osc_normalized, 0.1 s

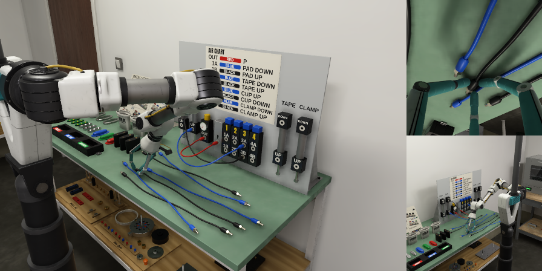R 428 74 15, -11 48 -87, -99 -8 9, 18, tips 0 -15 200, 12 9 199, -14 8 199. Base. Camera -223 -933 668, 67 63 -38, 69 -72 1

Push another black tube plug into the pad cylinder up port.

[-0.007, -0.001, -0.001, 0.000, 0.000, 0.000, 0.84, 0.000, -0.026, 0.001, 0.024, 0.011, -0.001, 0.006, -0.004, 0.000, 0.000, 0.000, 0.000]
